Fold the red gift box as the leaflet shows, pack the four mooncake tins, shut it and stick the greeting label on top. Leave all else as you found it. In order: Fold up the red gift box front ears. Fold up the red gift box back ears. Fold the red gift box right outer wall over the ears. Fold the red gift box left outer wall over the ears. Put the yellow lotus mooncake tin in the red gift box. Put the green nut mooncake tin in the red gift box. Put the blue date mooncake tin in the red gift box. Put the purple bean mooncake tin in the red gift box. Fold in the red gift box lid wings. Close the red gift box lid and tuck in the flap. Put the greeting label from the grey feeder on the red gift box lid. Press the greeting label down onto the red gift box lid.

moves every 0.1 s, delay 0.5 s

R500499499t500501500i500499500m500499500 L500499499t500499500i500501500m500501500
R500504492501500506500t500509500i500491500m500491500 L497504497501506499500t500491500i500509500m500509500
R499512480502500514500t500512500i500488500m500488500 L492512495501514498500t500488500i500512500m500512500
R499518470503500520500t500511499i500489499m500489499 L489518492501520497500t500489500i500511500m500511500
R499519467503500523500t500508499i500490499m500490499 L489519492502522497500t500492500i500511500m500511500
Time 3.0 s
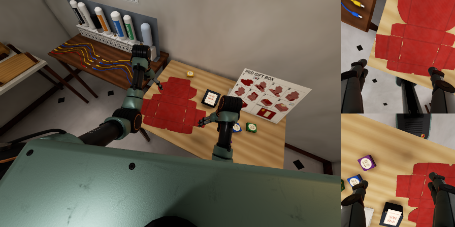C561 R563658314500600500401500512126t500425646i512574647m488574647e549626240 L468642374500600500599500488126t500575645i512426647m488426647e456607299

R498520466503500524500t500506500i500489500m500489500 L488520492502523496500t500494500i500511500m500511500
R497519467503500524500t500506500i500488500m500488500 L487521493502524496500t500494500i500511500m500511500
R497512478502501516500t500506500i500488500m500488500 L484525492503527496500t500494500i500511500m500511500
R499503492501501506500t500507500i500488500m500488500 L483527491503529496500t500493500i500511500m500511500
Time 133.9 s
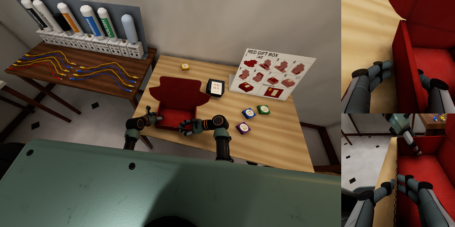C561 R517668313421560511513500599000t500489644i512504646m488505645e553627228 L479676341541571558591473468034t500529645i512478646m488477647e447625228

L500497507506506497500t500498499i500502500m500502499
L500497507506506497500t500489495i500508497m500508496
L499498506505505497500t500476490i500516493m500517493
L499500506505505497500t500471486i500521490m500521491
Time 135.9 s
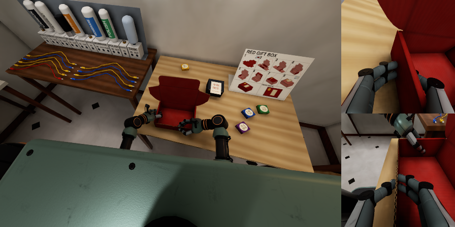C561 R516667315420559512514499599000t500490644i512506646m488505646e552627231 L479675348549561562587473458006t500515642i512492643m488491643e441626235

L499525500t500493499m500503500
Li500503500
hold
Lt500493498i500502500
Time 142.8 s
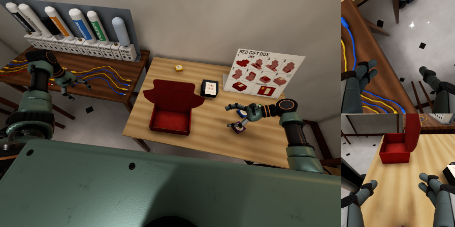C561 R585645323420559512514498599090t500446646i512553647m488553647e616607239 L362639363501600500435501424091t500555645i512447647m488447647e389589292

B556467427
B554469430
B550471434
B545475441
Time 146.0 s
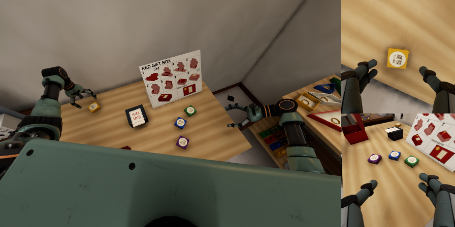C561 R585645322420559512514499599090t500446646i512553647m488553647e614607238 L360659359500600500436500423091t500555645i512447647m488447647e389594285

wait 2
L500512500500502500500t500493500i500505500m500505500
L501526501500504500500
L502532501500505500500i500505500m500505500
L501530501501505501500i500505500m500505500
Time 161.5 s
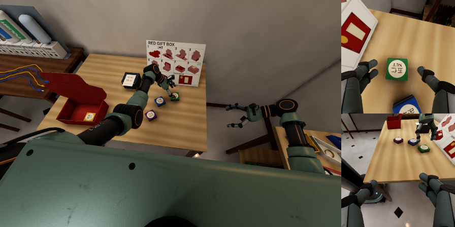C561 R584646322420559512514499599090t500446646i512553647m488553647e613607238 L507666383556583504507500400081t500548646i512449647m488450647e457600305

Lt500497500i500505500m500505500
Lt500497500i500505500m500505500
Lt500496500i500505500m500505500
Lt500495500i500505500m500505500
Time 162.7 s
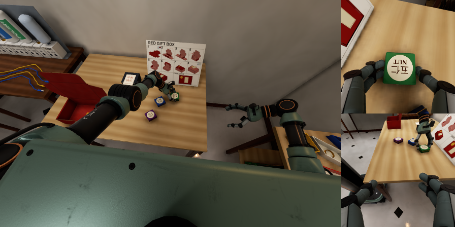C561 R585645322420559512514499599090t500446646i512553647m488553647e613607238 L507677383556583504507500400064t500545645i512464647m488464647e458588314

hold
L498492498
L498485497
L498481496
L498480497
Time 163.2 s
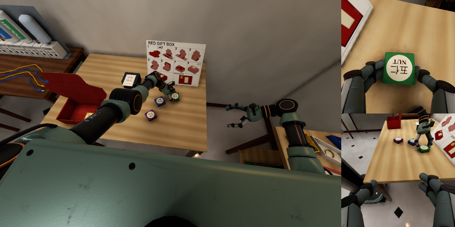C561 R584645322420559512514499599090t500446646i512553647m488553647e613607238 L507678383556583504507500400061t500541645i512464647m488464646e458591312

L498481497
L496479496
L490472494
L477471487
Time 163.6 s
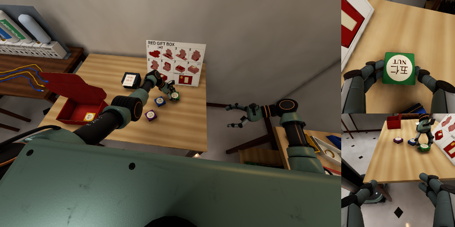C561 R584645322420559512514499599090t500446646i512553647m488553647e613607238 L507673382555583504507500400061t500541645i512464647m488464646e457599306

L462480477500499499500
L450488470500498499500
L445491468
L446492469500499500500
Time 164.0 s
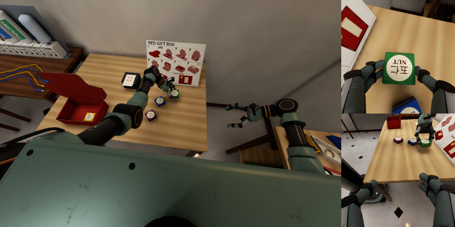C561 R584646322420559512514499599090t500446646i512553647m488553647e613607238 L505664381555583504507500400061t500541645i512464647m488464646e456605301

L446493469500498500500
L446493468
L447492468500499499500
L446492469500498499500
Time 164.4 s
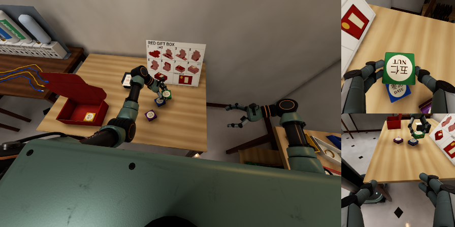C561 R584645322420559512514499599090t500446646i512553647m488553647e613607238 L489658372556583505509500400061t500541645i512464647m488464646e448614291

L445493472500497500500
L444494476500496500500
L444495481499494499500
L441496486499492499500
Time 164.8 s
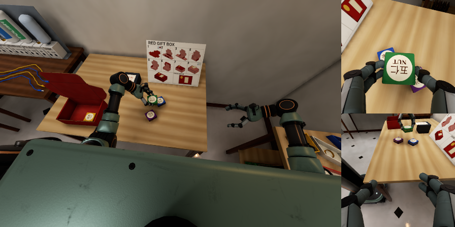C561 R585645322420559512514499599090t500446646i512553647m488553647e613607238 L463655357555583507512501401061t500541645i512464647m488464646e422620274

L440496493500490500500
L439497498500488500500
L439498501500487500500
L439498503500486500500
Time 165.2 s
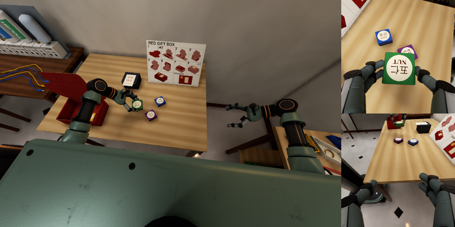C561 R585645323420559512514499599090t500446646i512553647m488553647e613607238 L439652347555583510518500402061t500541645i512464647m488464646e394610262

L438498503500485500500
L440498503500483500500
L441498504500480501500
L443499504500477501500
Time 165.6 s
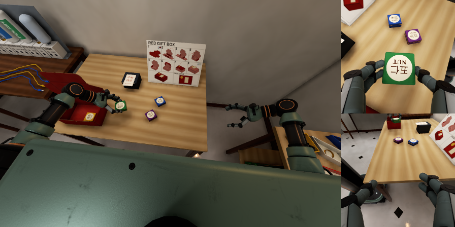C561 R585645323420559512514499599090t500446646i512553647m488553647e614607238 L417652346553583518532500405061t500541645i512464647m488464646e378595257

L442499505501473501500
L444499505501471500500
L446499506500469500500
L446499506500467500500
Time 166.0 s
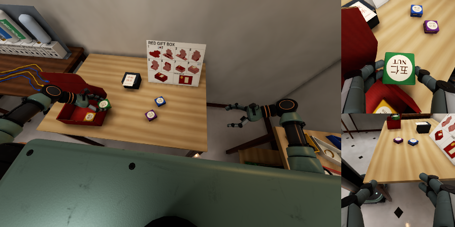C561 R585645323420559512514499599090t500446646i512553647m488553647e614607238 L390651348548583530554499416061t500541645i512464647m488464646e368577256

L448499506500468501500
L454503506500472501500
L466510505500479500500
L479519504500487500500
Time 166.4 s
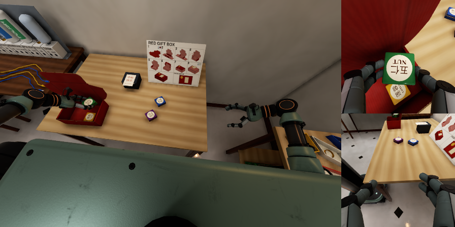C561 R585645323420559512514499599090t500446646i512553647m488553647e614607238 L365652351532583546583500444061t500541645i512464647m488464646e364566256

L492527503500494501500
L500531502
L502530502
L502530502
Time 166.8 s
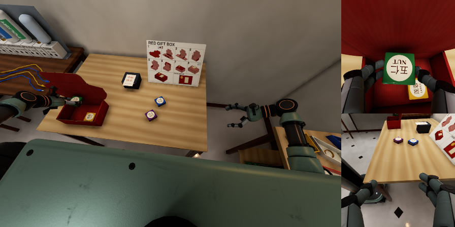C561 R585645323420559512514499599090t500446646i512553647m488553647e614607238 L344653354509583555599500484061t500541645i512464647m488464646e365567256

L501530501
L501525499
L501513499
hold
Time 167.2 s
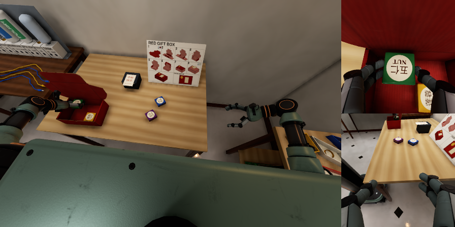C561 R585645323420559512514499599090t500446646i512553647m488553647e614607238 L340667356504583556600500492061t500541645i512464647m488464646e374587259

hold
hold
Lt500491499i500507499m500507499
L500497499t500499500i500501500m500501500
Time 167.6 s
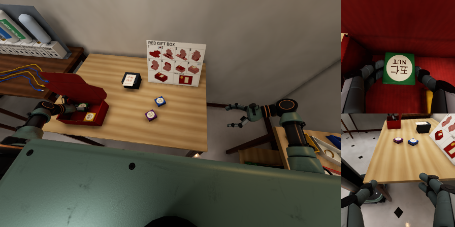C561 R585645323420559512514499599090t500446646i512553647m488553647e614607238 L340677357504583556600500492061t500541645i512464647m488464646e380595265

L500493499t500501500i500499500m500499500
L500486499t500502500i500497500m500497500
L500471499501500500500t500503500i500496500m500496500
L500459499t500507500i500491500m500491500
L502454499500501500500t500512500i500486500m500486500
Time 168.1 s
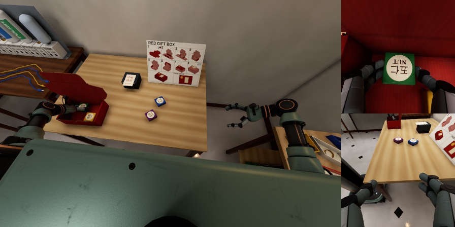C561 R585645323420559512514499599090t500446646i512553647m488553647e614607238 L340677357504583556600500492062t500542645i512463647m488463647e380595265

L507457498499503500500t500508500
L520467495496510501500
L534476492492517503500
L546486488489523504500
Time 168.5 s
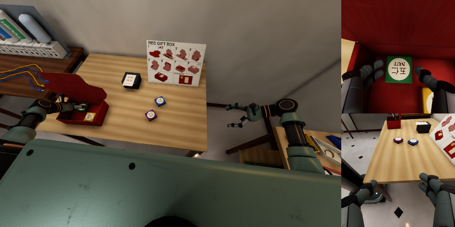C561 R585645323420559512514499599090t500446646i512553647m488553647e614607238 L340669356504583556600501492068t500545646i512460647m488460647e376591261

L554490486488528505500
L557493485487529505500
L557494485488527505500
L556495486491522504500
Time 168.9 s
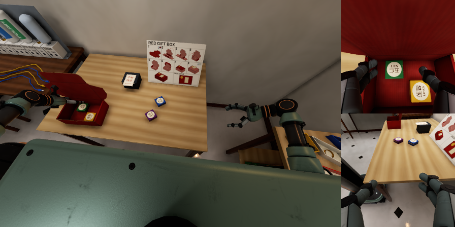C561 R585645323420559512514499599090t500446646i512553647m488553647e614607238 L348652355509586550598502478090t500554646i512447647m488447647e365569257

L557496486493516503500
L559497487497509501500
L560499488501502499500
L561501488505495498500
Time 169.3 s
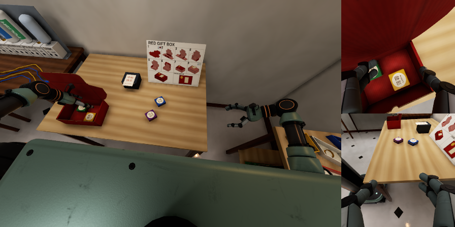C561 R585645323420559512514499599090t500446646i512553647m488553647e614607238 L372650348518595527581502441090t500554646i512447647m488447647e365566258

L562503489507490497500
L558503491508488496500
L557504492509488495500
L551503497507491497500
